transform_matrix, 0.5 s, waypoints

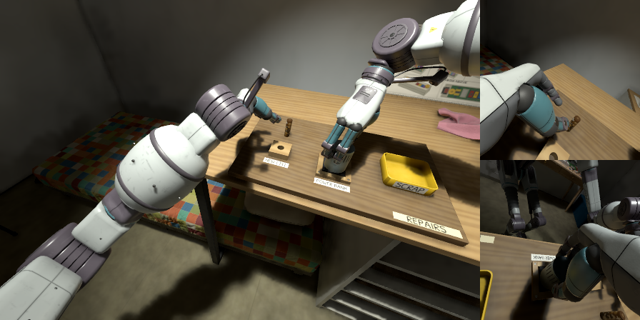R 623 -328 94, -1 1 -100, -53 85 1, 52, tips 15 22 152, 32 94 155, 6 94 155. L 774 -168 123, 25 -78 -57, -95 -31 1, 15, tips 21 -33 153, 23 -83 155, 8 -54 93. Base. Camera 260 -10 434, 72 -9 -69, -12 -99 0
right matrix: -0.848 -0.531 -0.006 0.623 -0.531 0.847 0.012 -0.328 -0.001 0.013 -1.000 0.094; gripper: 0.052; thumb: 0.015 0.022 0.152; index: 0.032 0.094 0.155; middle: 0.006 0.094 0.155
left matrix: 0.186 -0.949 0.254 0.774 -0.544 -0.314 -0.778 -0.168 0.819 0.007 -0.574 0.123; gripper: 0.015; thumb: 0.021 -0.033 0.153; index: 0.023 -0.083 0.155; middle: 0.008 -0.054 0.093
base: 0.000 0.000 0.000

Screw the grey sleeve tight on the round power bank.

right matrix: -0.851 -0.526 -0.005 0.623 -0.526 0.850 0.013 -0.328 -0.003 0.013 -1.000 0.124; gripper: 0.078; thumb: 0.021 0.009 0.153; index: 0.030 0.109 0.155; middle: 0.006 0.108 0.155
left matrix: 0.187 -0.950 0.252 0.793 -0.541 -0.314 -0.780 -0.225 0.820 0.010 -0.572 0.081; index: 0.023 -0.084 0.155
